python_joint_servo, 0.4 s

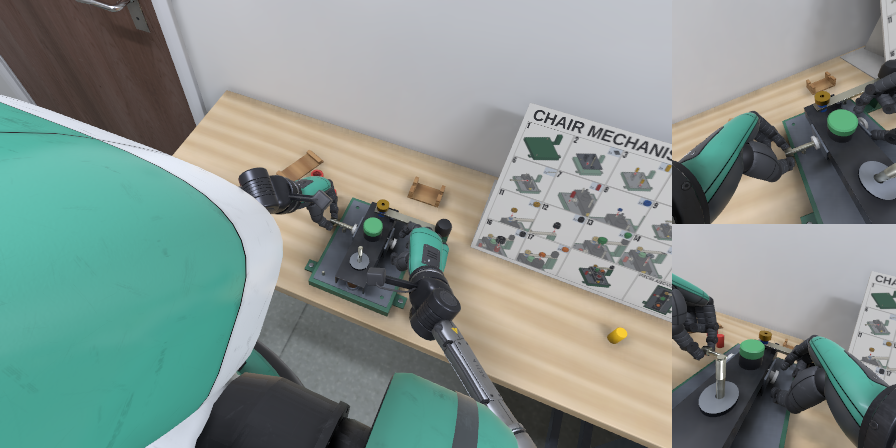R joints 12 39 -50 97 -21 -21 91, 475 -83 869, 33 46 -83, 93 0 37, 18, tips 15 24 124, 15 70 125, 7 44 74, -10 40 66, -21 39 60. L joints 21 31 -49 97 18 -51 60, 475 63 870, 0 -33 -94, -100 -3 1, 3, tips 15 -35 124, 16 -59 126, 7 -45 63, -10 -43 56, -22 -42 51. Torso joints 398. Base. Camera 9 -166 1664, 49 23 -84, 41 -91 -1
right.servo_j([0.212, 0.686, -0.875, 1.696, -0.368, -0.375, 1.581])
right.gripper.move(0.018)
right.move_thumb(0.015, 0.024, 0.124)
right.move_index(0.015, 0.070, 0.125)
right.move_middle(0.007, 0.044, 0.074)
right.move_ring(-0.010, 0.040, 0.066)
right.move_little(-0.021, 0.039, 0.060)
left.servo_j([0.374, 0.549, -0.851, 1.690, 0.309, -0.887, 1.043])
left.gripper.move(0.003)
left.move_thumb(0.015, -0.035, 0.124)
left.move_index(0.016, -0.059, 0.126)
left.move_middle(0.007, -0.045, 0.063)
left.move_ring(-0.010, -0.043, 0.056)
left.move_little(-0.022, -0.042, 0.051)
torso.move(0.398)
base.move(0.000, 0.000, 0.000)

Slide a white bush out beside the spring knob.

right.servo_j([0.211, 0.686, -0.875, 1.697, -0.369, -0.376, 1.581])
right.move_middle(0.007, 0.044, 0.075)
left.servo_j([0.374, 0.616, -0.848, 1.709, 0.362, -0.853, 1.034])
left.gripper.move(0.000)
left.move_thumb(0.016, -0.052, 0.118)
left.move_index(0.019, -0.041, 0.119)
left.move_little(-0.021, -0.041, 0.051)
